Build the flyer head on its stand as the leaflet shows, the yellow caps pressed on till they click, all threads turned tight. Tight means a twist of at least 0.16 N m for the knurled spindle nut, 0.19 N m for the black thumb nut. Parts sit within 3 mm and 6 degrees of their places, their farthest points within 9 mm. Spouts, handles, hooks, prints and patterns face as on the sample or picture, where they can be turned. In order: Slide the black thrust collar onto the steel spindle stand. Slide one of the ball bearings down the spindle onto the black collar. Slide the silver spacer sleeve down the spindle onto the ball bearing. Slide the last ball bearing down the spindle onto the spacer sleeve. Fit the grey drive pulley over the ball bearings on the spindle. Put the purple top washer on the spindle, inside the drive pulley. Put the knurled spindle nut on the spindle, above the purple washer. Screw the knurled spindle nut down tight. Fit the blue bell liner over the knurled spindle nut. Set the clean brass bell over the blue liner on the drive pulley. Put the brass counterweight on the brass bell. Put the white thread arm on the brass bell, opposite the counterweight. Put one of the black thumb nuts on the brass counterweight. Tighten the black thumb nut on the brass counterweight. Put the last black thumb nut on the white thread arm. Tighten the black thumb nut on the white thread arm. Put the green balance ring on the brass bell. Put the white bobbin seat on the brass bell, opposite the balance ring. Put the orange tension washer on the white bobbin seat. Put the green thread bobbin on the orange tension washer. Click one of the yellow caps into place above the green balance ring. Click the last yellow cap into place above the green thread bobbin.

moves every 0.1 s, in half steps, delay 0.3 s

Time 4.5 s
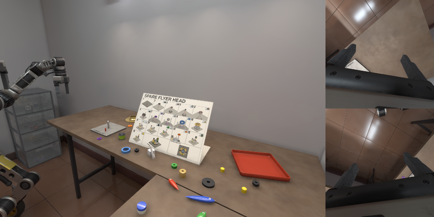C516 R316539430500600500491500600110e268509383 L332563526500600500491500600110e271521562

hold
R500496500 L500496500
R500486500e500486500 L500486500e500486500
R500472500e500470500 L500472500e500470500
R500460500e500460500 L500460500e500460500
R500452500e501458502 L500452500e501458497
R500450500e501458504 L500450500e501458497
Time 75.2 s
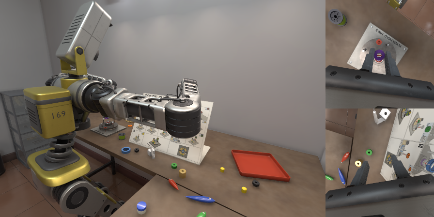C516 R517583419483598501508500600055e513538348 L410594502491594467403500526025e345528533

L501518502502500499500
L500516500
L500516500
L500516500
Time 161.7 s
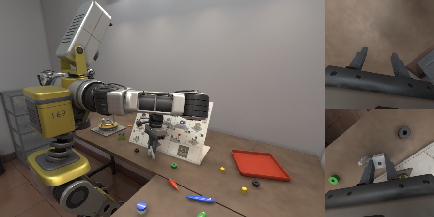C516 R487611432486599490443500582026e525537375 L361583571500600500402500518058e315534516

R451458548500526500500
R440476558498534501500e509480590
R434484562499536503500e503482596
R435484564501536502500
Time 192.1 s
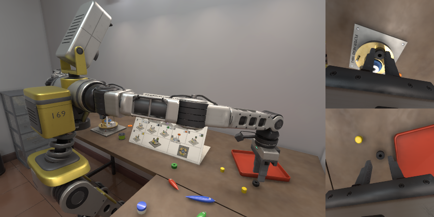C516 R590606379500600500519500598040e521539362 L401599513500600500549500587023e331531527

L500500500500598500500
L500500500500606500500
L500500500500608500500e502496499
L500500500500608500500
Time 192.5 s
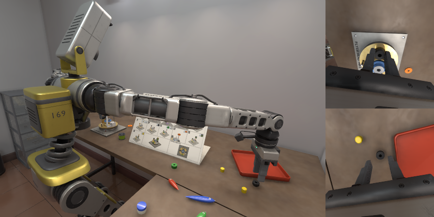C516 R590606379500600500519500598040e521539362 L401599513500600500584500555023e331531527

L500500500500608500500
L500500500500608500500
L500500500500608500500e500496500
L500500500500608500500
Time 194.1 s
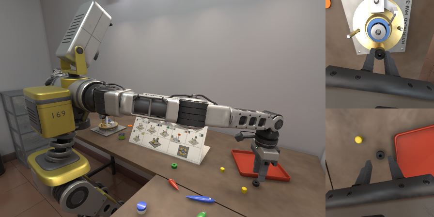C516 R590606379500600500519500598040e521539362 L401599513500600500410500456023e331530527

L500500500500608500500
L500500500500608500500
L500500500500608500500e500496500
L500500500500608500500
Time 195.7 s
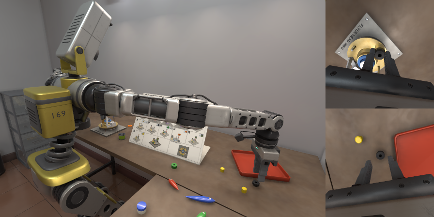C516 R590606379500600500519500598040e521539362 L401599513500600500503500600032e331529527

L500500500500460500500
L500500500500432500500
L500500500500408500500
L500500500500396500500e500498500
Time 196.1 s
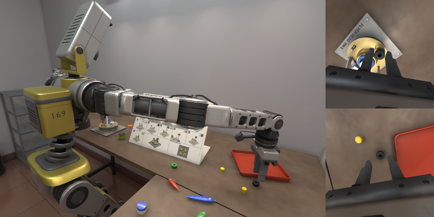C516 R590606379500600500519500598040e521539362 L401599513500600500494500600029e331529527

L500500500500394500500
L500500500500392500500
L500500500500392500500
L500500500500392500500e500496500
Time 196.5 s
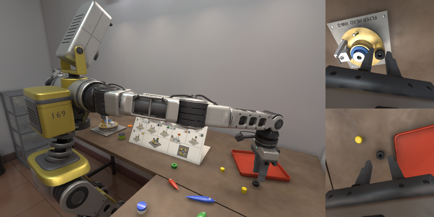C516 R590606379500600500519500598040e521539362 L401599513500600500431500573029e331530527

L500500500500392500500
L500500500500392500500
L500500500500392500500
L500500500500392500500e500498500
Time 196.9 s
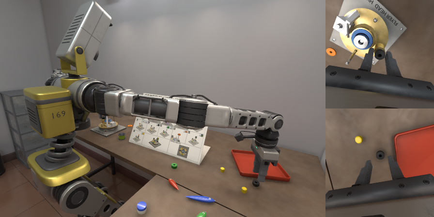C516 R590606379500600500519500598040e521539362 L401599513500600500400500500029e332530527

L500500500500394500500
L500500500502394499500
L500500500502392499500
L500500500500392500500e502496499
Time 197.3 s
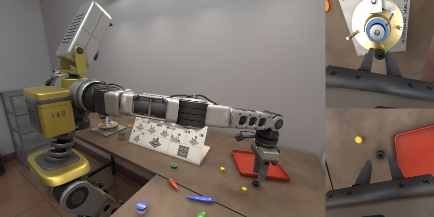C516 R590606379500600500519500598040e521539362 L401599513500600500432499427029e331530527

L500500500500392500500
L500500500500392500500
L500500500500392500500
L500500500500392500500e500498500
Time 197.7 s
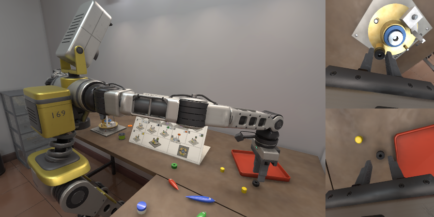C516 R590606379500600500519500598040e521539362 L401599513500600500506500400029e331530527

L500500500500392500500
L500500500500394500500
L500500500500394500500
L500500500500392500500e500496500
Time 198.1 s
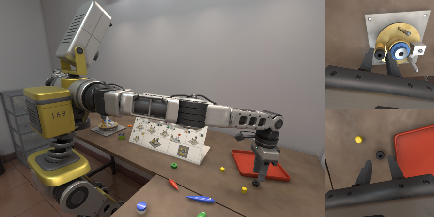C516 R590606379500600500519500598040e521539362 L401599513500600500577500436029e331530527

L500500500500392500500
L500500500500392500500
L500500500500392500500
L500500500500402500500e502496499
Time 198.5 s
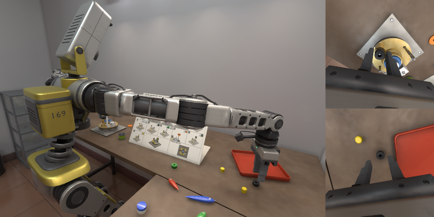C516 R590606379500600500519500598040e521539362 L401599513500600500599500512029e331530527

L500500500500420500500
L500500500500446500500
L500500500500476500500
L500500500
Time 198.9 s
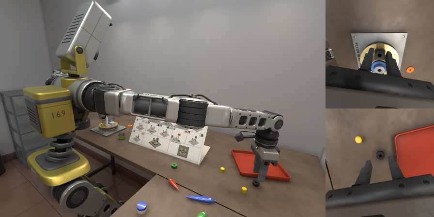C516 R590606379500600500519500598040e521539362 L401599513500600500563500577029e331530527

hold
L500500500500500500471
hold
hold
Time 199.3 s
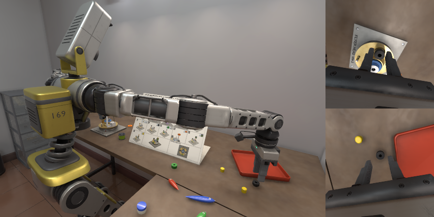C516 R590606379500600500519500598040e521539362 L401599513500600500549500587029e331531527

hold
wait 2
L500500500500528500500
L500500500500558500500
L500500500500582500500
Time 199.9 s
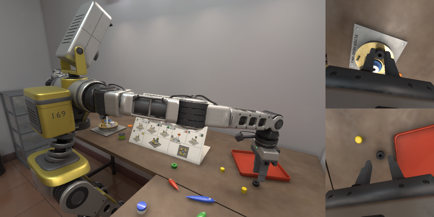C516 R590606379500600500519500598040e521539362 L401599513500600500549500587023e331531527

L500500500500598500500e500496500
L500500500500606500500
L500500500501608502500
L500500500500608500500
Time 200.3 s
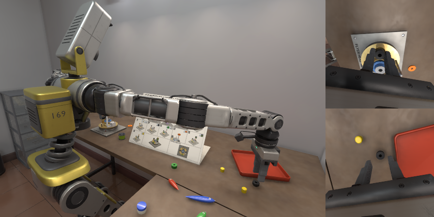C516 R590606379500600500519500598040e521539362 L401599513500600500589500546023e331531527

L500500500500608500500e500496500
L500500500500608500500
L500500500500608500500
L500500500500608500500
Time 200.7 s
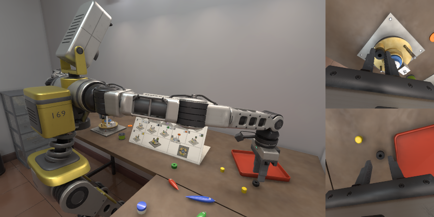C516 R590606379500600500519500598040e521539362 L401599513500600500594500467023e331531527

L500500500500608500500e500494500
L500500500500608500500
L500500500500608500500
L500500500500608500500
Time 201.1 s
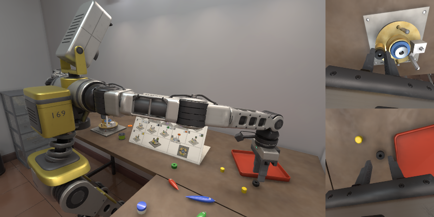C516 R590606379500600500519500598040e521539362 L401599513500600500540500408023e331530527

L500500500500608500500e500496500
L500500500500608500500
L500500500500608500500
L500500500500606500500
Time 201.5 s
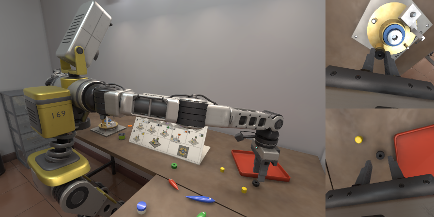C516 R590606379500600500519500598040e521539362 L401599513500600500461500408023e331530527

L500500500500606500500e504496501
L500500500500608500500
L500500500500608500500
L500500500500608500500
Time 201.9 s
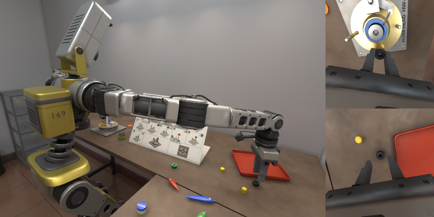C516 R590606379500600500519500598040e521539362 L401599513500600500406500465023e331530527

L500500500500608500500e502496499
L500500500500608500500
L500500500500608500500
L500500500500608500500e500498500
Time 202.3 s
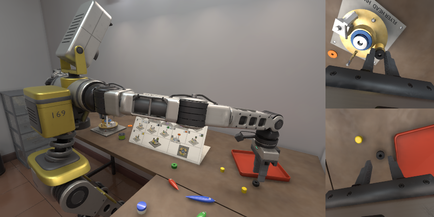C516 R590606379500600500519500598040e521539362 L401599513500600500410500544023e331530527

L500500500500606500500
L500500500500590500500
L500500500500568500500
L500500500500538500500
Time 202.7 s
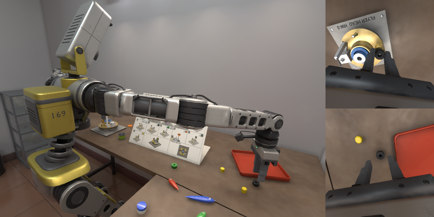C516 R590606379500600500519500598040e521539362 L401599513500600500471500596023e331530527

L500500500500514500500
hold
hold
L500500500500498500510
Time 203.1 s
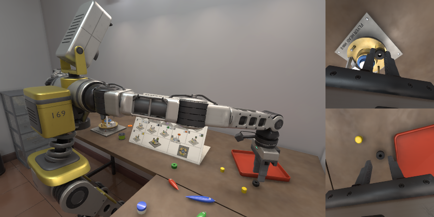C516 R590606379500600500519500598040e521539362 L401599513500600500503500600023e331530527

L500500500500498500506
L500500500500496500500
L500500500500474500500e500494500
L500500500500446500500
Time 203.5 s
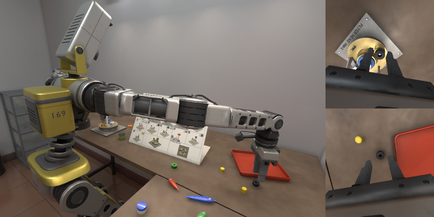C516 R590606379500600500519500598040e521539362 L401599513500600500502500600028e331530527

L500500500500418500500
L500500500500400500500
L500500500500394500500e498498501
L500500500500394500500
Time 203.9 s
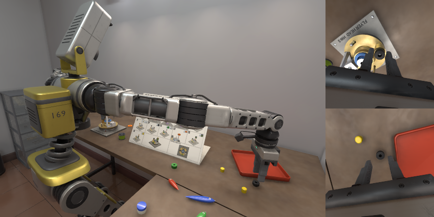C516 R590606379500600500519500598040e521539362 L401599513500600500465500594029e331530527

L500500500500392500500
L500502500500392500500e500498500
L500500500500392500500
L500500500500392500500
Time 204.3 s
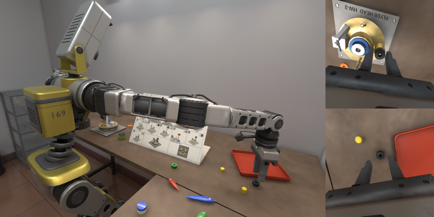C516 R590606379500600500519500598040e521539362 L401599513500600500408500540029e331530527

L500500500500392500500
L500500500500392500500e498498501
L500500500500392500500
L500500500500392500500
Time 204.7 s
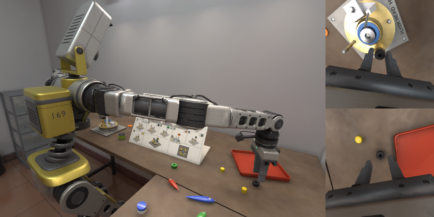C516 R590606379500600500519500598040e521539362 L401599513500600500408500460029e332530527

L500500500500392500500e496500499
L500500500502392499500
L500500500502394499500
L500500500500394500500e500498500
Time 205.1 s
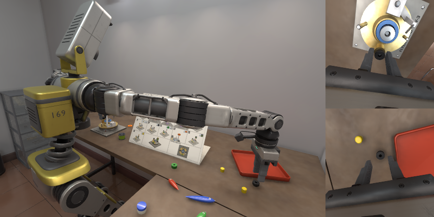C516 R590606379500600500519500598040e521539362 L401599513500600499467499406029e331530527

L500500500500392500500
L500500500500392500500
L500500500500392500500
L500500500500392500500e500496500
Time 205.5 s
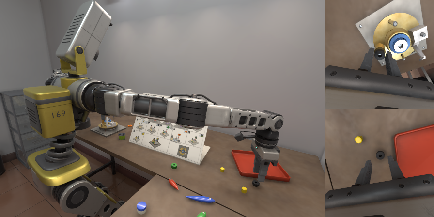C516 R590606379500600500519500598040e521539362 L401599513500600500545500411029e331530527

L500500500500392500500
L500500500500392500500
L500500500500392500500
L500500500500392500500e500498500
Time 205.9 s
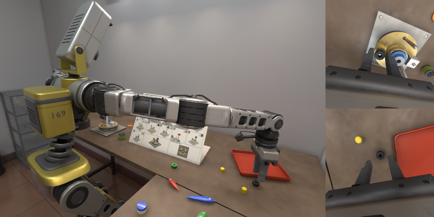C516 R590606379500600500519500598040e521539362 L401599513500600500596500472029e331530527

L500500500500392500500
L500500500500396500500
L500500500500410500500
L500500500500430500500e500496500
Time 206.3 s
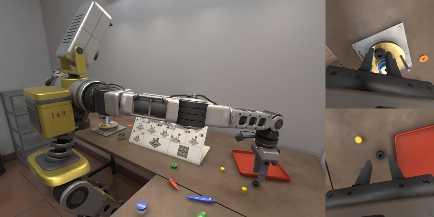C516 R590606379500600500519500598040e521539362 L401599513500600500586500551029e331531527

L500500500500462500500
L500500500500488500500
hold
L500500500500500500471
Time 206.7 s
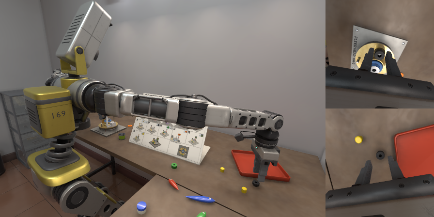C516 R590606379500600500519500598040e521539362 L401599513500600500549500587029e331531527

hold
hold
hold
hold
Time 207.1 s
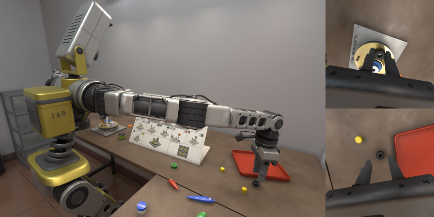C516 R590606379500600500519500598040e521539362 L401599513500600500548500588023e331531527

hold
L500500500500528500500
L500500500500558500500
L500500500500580500500
L500500500500596500500
L500500500500604500500e500494500
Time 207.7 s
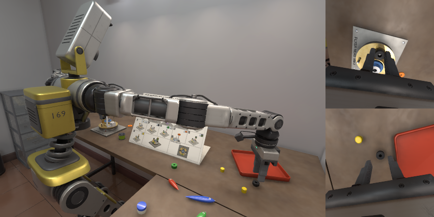C516 R590606379500600500519500598040e521539362 L401599513500600500566500575023e331531527

L500500500500600500500
L500500500500576500500
L500500500500550500500
L500500500500538500500
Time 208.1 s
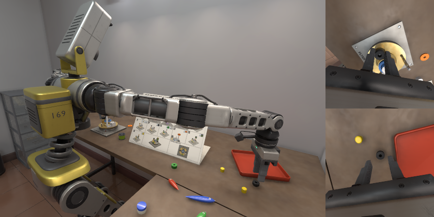C516 R590606379500600500519500598040e521539362 L401599513500600500599500511023e331530527

L500500500500536500500
L500500500500534500500
L500500500500540500500
L500500500500564500500e500494500
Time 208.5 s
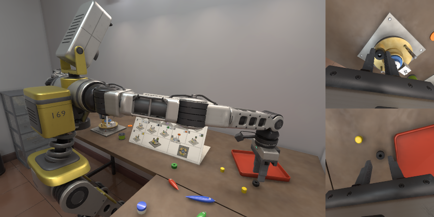C516 R590606379500600500519500598040e521539362 L401599513500600500597500477023e331531527

L500500500500586500500
L500500500500574500500
L500500500500550500500
L500500500500538500500
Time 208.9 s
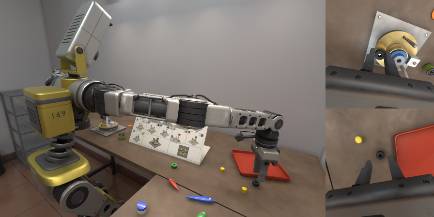C516 R590606379500600500519500598040e521539362 L401599513500600500577500436023e331530527

L500500500500534500500
L500500500500534500500
L500500500500534500500
L500500500500534500500
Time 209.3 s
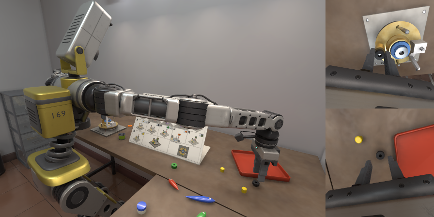C516 R590606379500600500519500598040e521539362 L401599513500600500552500414023e331531527

L500500500500534500500e500494500
L500500500500534500500
L500500500500536500500
L500500500500536500500
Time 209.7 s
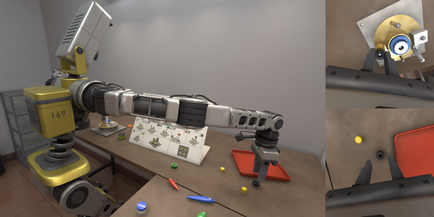C516 R590606379500600500519500598040e521539362 L401599513500600500527500404023e331531527

L500500500500534500500
L500500500500534500500
L500500500500534500500
L500500500500534500500
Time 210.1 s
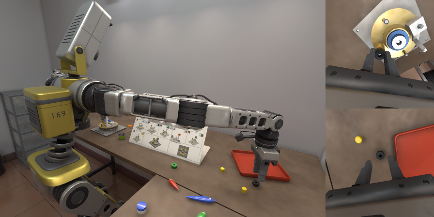C516 R590606379500600500519500598040e521539362 L401599513500600500501500400023e331531527

L500500500500536500500
L500500500500536500500
L500500500500534500500e500492500
L500500500500534500500
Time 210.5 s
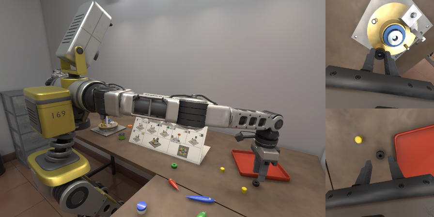C516 R590606379500600500519500598040e521539362 L401599513500600500474500403023e331531527

L500500500500534500500
L500500500500534500500
L500500500500536500500
L500500500500536500500
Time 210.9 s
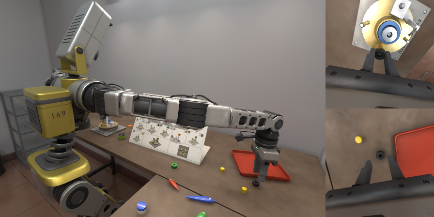C516 R590606379500600500519500598040e521539362 L401599513500600500450500414023e331530527

L500500500500538500500
L500500500500564500500
L500500500500586500500e500496500
L500500500500574500500
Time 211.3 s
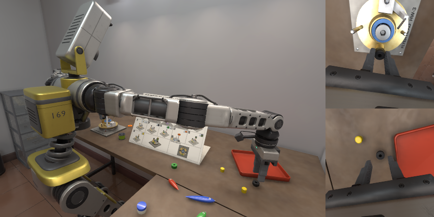C516 R590606379500600500519500598040e521539362 L401599513500600500428500431023e331530527

L500500500500550500500
L500500500500480500500
hold
hold
